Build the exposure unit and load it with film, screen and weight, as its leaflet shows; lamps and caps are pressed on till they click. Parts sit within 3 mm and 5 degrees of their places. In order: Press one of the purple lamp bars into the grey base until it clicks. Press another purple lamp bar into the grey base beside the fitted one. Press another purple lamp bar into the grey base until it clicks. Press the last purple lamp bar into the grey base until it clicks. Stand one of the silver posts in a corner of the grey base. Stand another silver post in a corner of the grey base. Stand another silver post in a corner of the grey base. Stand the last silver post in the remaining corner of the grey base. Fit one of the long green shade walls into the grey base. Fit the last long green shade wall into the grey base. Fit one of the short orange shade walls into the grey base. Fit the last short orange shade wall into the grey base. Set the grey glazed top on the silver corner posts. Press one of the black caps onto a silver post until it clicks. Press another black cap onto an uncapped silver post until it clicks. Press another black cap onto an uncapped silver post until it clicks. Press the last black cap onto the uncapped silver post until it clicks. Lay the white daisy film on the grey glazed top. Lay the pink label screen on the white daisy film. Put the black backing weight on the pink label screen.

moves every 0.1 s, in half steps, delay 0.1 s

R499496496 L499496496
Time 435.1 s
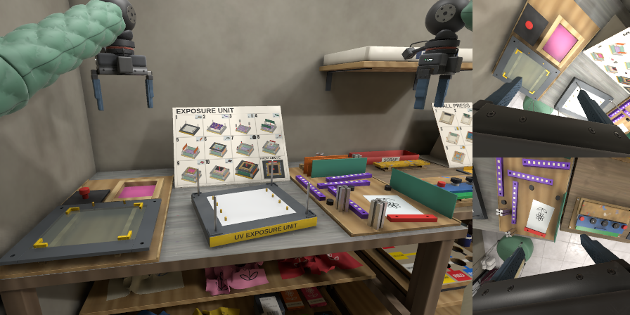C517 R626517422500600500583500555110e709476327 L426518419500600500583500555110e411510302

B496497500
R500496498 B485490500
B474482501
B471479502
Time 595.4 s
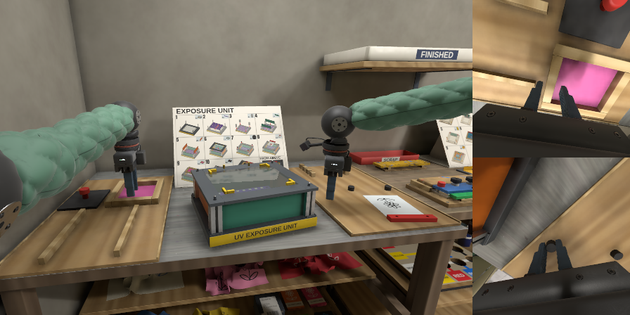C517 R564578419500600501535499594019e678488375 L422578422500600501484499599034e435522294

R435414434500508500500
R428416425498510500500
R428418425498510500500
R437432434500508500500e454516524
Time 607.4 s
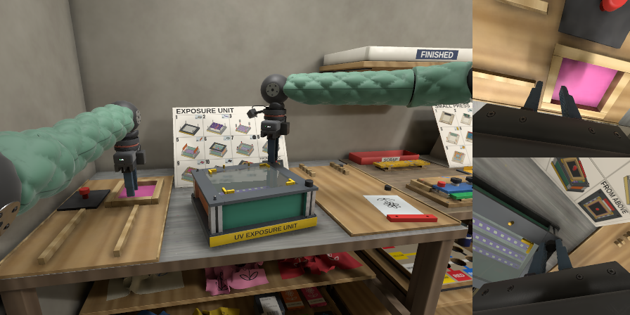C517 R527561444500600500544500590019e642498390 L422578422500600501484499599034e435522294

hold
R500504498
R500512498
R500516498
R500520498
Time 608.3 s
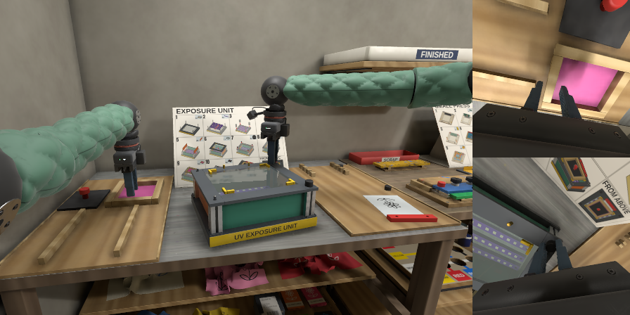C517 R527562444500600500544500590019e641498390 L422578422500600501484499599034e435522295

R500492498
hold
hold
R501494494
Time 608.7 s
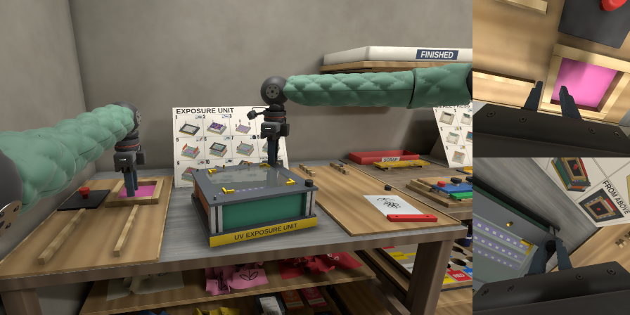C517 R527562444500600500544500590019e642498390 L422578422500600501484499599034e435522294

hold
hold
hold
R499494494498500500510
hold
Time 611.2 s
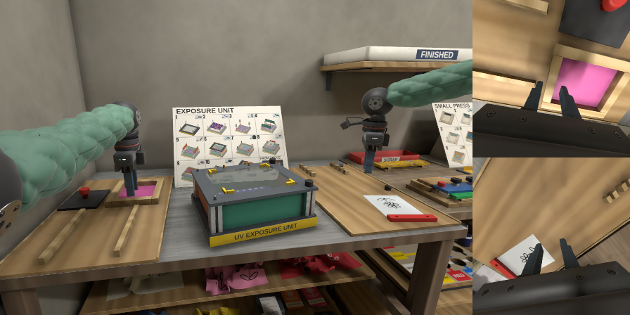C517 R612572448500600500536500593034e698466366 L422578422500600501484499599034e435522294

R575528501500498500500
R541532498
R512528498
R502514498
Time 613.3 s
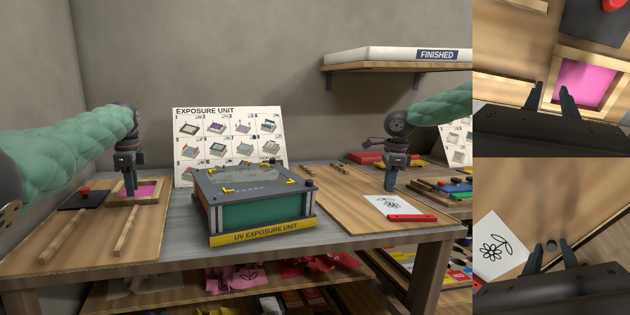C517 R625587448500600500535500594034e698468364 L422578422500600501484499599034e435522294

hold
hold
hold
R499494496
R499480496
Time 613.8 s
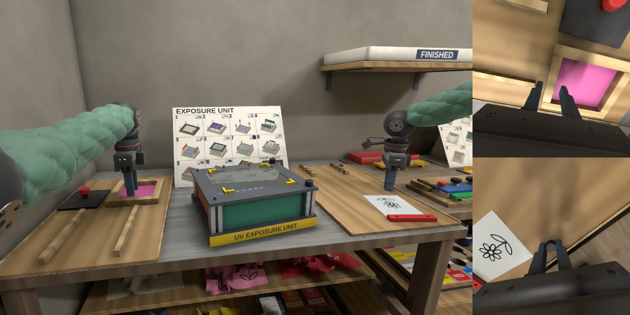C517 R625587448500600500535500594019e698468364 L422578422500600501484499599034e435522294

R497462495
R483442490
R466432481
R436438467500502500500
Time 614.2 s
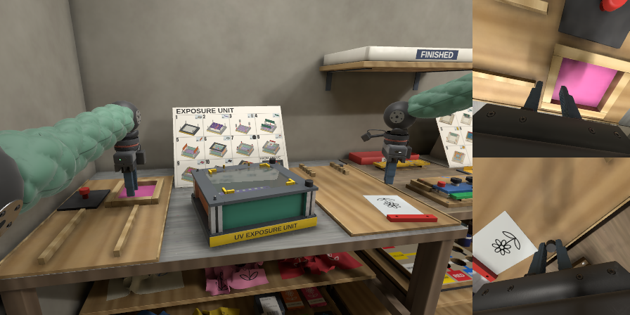C517 R623578447500600500535500594019e700465364 L422578422500600501484499599034e435522294

R410456453
R393468444500502500500e468536524
R391472444
R387472441500502500500
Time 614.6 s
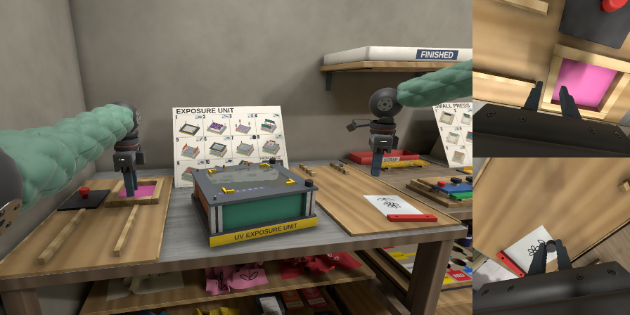C517 R600569435500600500536500593019e697467367 L422578422500600501484499599034e435522294

R387476439500504500500
R387476439
R389474442500502500500
R387472441500502500500
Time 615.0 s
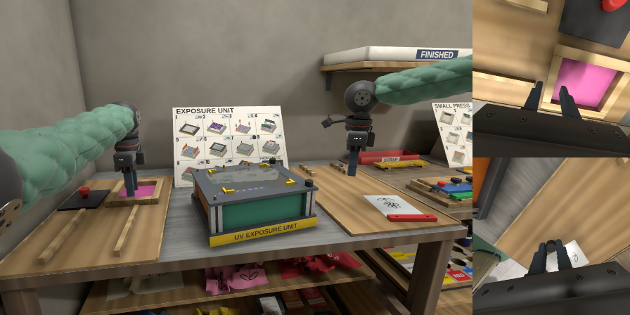C517 R579565425500600500538499593019e690475370 L422578422500600501484499599034e435522294

R389474442e428558536
R389476442500502502500
R387476441
R385474439500504500500
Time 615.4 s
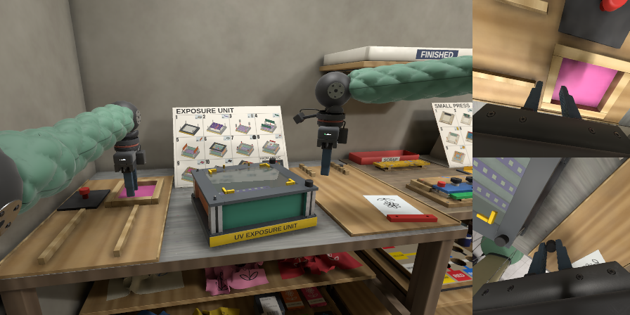C517 R552559411500600500539500592019e673489378 L422578422500600501484499599034e435522294

R389474442
R387474441500502500500
R387474439500502500500e391550531
R387474439500502500500
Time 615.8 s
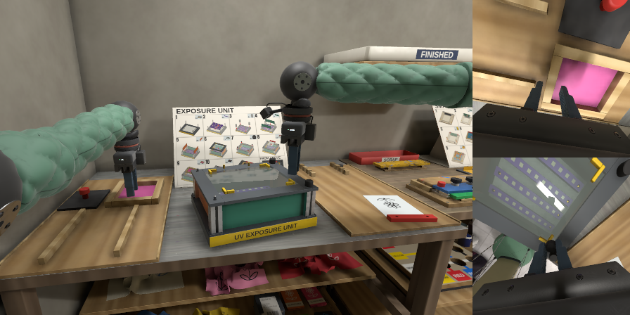C517 R531555400500600500541500591019e658498383 L422578422500600501484499599034e435522294

R387474441500502500500
R387474439
R387474439500502500500
R393480442500504500500
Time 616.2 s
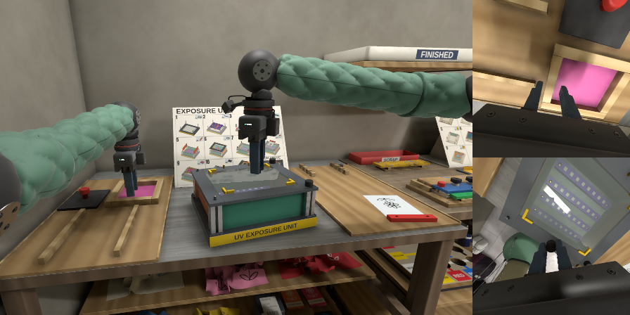C517 R507550388501600500542500591019e635507388 L422578422500600501484499599034e435522294

R400488447
R427512459
R453536473
R478542487e475516490
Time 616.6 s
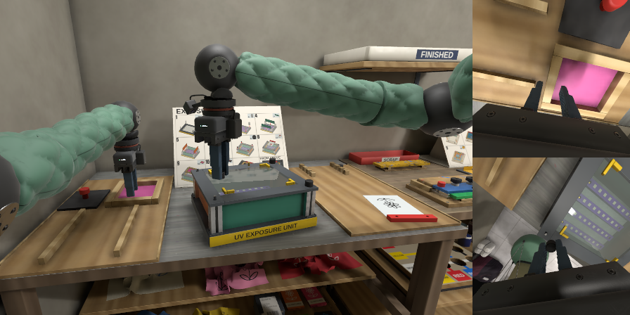C517 R488551379501600500544500590019e613514388 L422578422501600501484499599034e435522294

R491536493e489512492
R499520496e495506495
hold
hold
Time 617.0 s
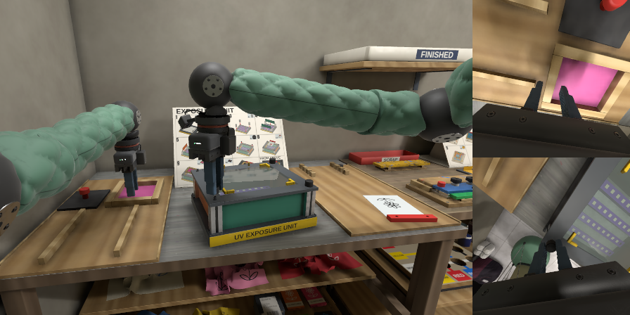C517 R486558377500600500544500590019e610517386 L422578422500600501484499599034e435522294

hold
hold
hold
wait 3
R500502498
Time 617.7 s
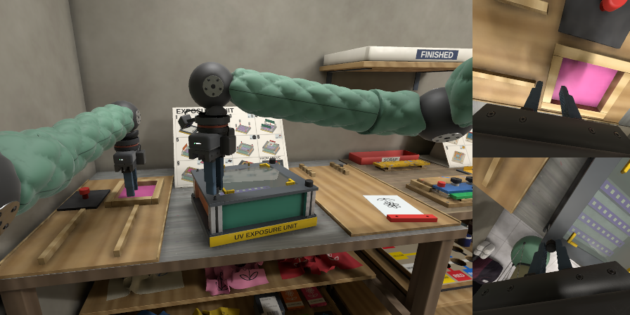C517 R486558377500600500544500590019e610517386 L422578422500600501484499599034e435522294

R500508498
R500512498
R500512498
R500508498
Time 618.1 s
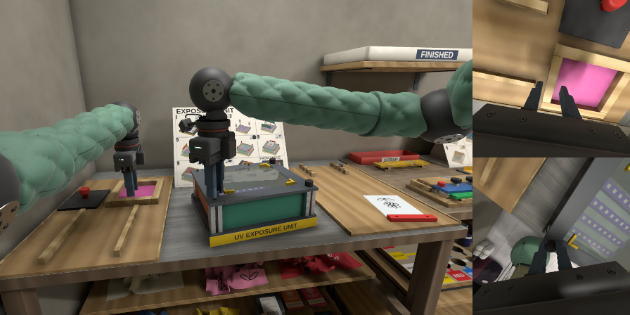C517 R486560378500600500544500590019e611517386 L422578422500600501484499599034e435522294

hold
hold
R500496498
hold
R500504498
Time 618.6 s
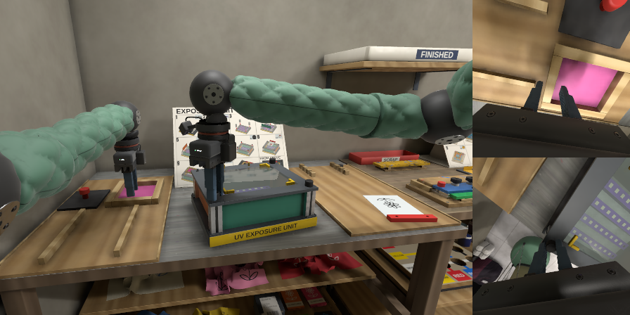C517 R486561378500600500544500590019e611518385 L422578422500600501484499599034e435522294

R500512498
R500516498
R500522498
R500524498
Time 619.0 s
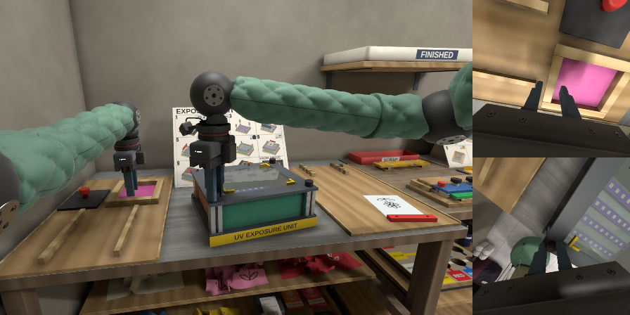C517 R486562378500600500544500590019e611518385 L422578421500600501484499599034e435522294

R500520498
R500506498500502500500
R500494498
R500490498
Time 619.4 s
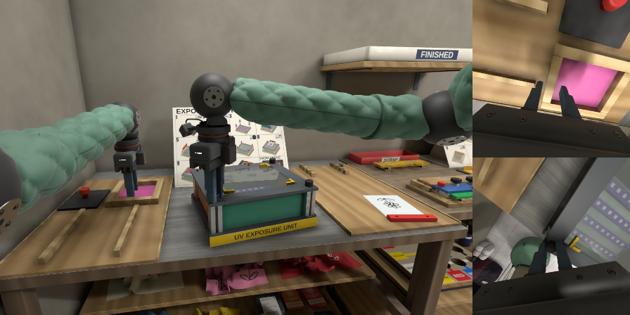C517 R486562378500600500544500590019e611518385 L422579422500600501484499599034e436522295

hold
hold
R501496496
hold
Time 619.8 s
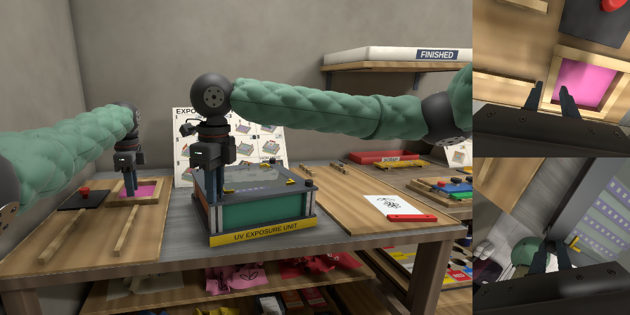C517 R486562378500600500544500590019e611518385 L422578422500600501484499599034e435522294

hold
hold
R500496498
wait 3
R500496498500500500510
hold
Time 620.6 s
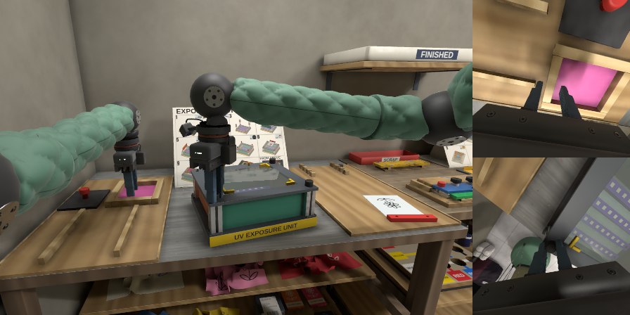C517 R486562378500600500544500590019e611518385 L422578422500600501484499599034e435522294

hold
hold
R499494496
R500478498
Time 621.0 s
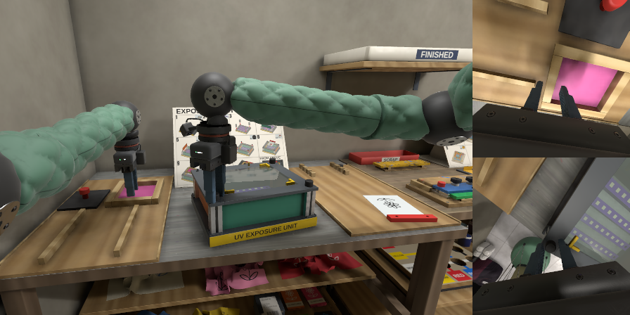C517 R486562378500600500544500590029e611518385 L422578422500600501484499599034e435522294

R504458503500502498505
R516448514500508498500
R532452531500518500500
R557476555500532500500
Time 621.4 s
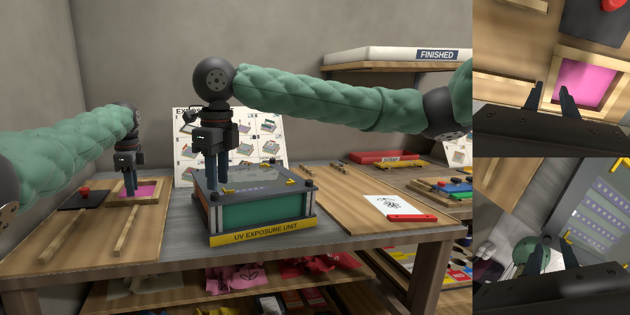C517 R488554380500600500548500588034e612516387 L422578422500600501484499599034e435522294

R574496573500544500500
R585510587500552500500
R586512589500552500500
R588512589500552500500e570482492
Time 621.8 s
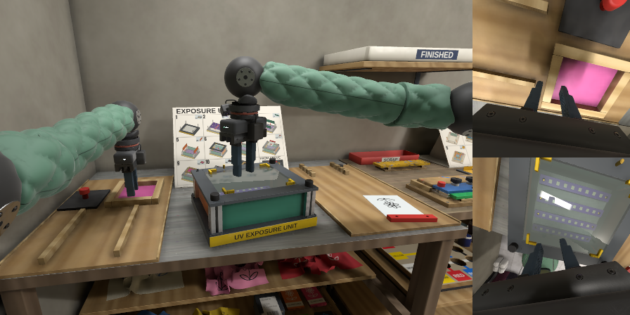C517 R504554397500600499574500567034e627513386 L422578422500600501484499599034e435522294

R588512589502552498500
R588512591502552498500
R588514589500552500500
R590512590500552500500
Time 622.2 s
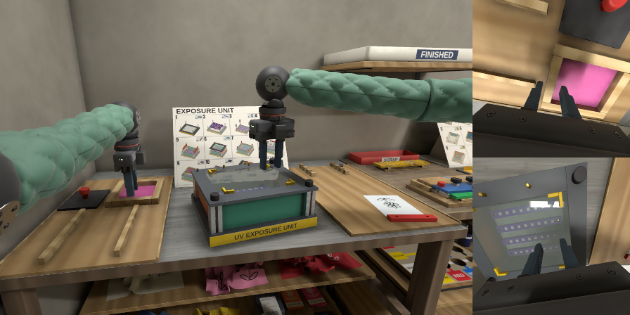C517 R526558419500600499595500530034e646509382 L422578422500600501484499599034e435522294

R590512590502552500500
R590512592502552500500
R586512589500552500500e525486495
R586510587500552498500
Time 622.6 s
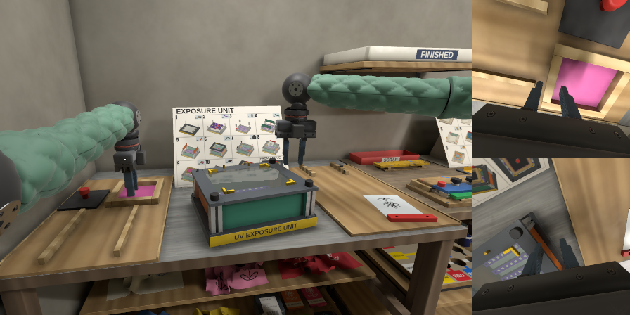C517 R545561439500600499600500491034e657505379 L422578422500600501484499599034e435522294

R588510589502552498500
R588512589502552500500
R588510591502552500500
R588512589502552500500
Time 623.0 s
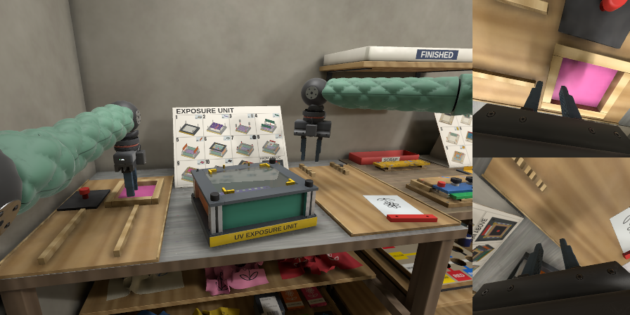C517 R562564457500600499591500458034e661503378 L422578422500600501484499599034e435522294

R588512589500552498500e484500510
R588512589500552498500e476500515
R588510591502552498500e469502516
R586510589502552500500e463504519
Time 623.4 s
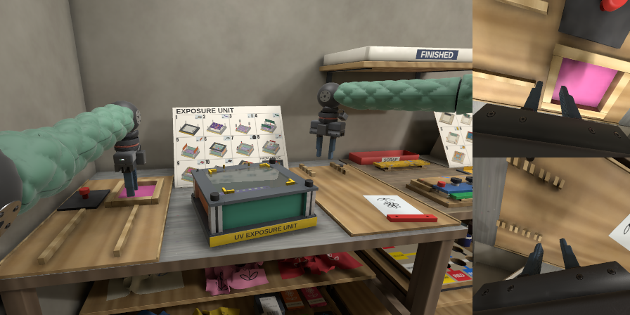C517 R584568480500600499564499423034e661501379 L422578422500600501484499599034e435522294

R586510587502552500500
R586512587502550498500
R581512582502548498500
R565524566502540498500
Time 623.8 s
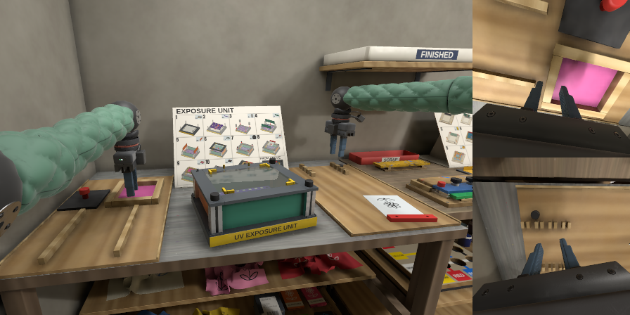C517 R600571497500600499535500406034e657501382 L422578422500600501484499599034e435522294

R544536545502528500500
R521538521502514500500
R507532507
R500516498
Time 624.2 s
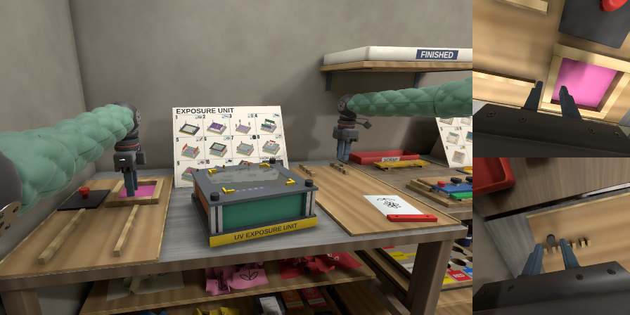C517 R609580506499600500517500402034e648503385 L422578422500600501484499599034e435522294

hold
hold
hold
hold
R497508495500500498500
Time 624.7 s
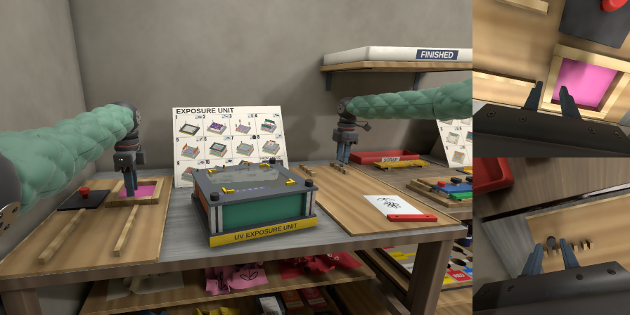C517 R609580506500600500518500402034e648503385 L422578422500600501484499599034e435522294

R497522495
R497526495
R500522498
R501512496
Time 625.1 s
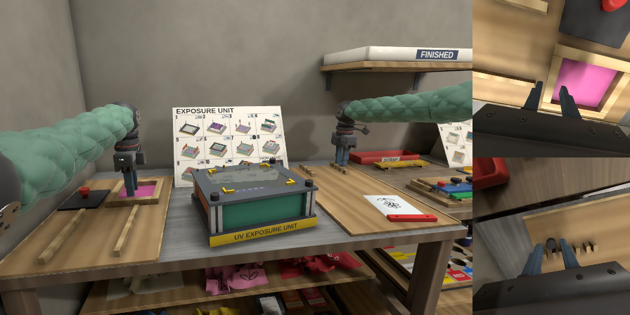C517 R608585506501600500518500402034e645505386 L422578422500600501484499599034e435522294

hold
hold
hold
hold
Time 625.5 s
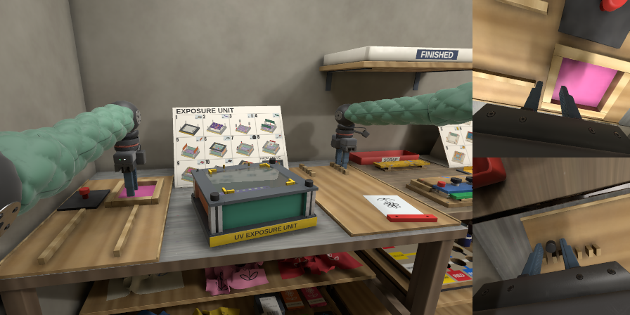C517 R608587506501600500518500402034e645505385 L422578422500600501484499599034e435522294

R498496498500500500466
hold
hold
hold
R503492496
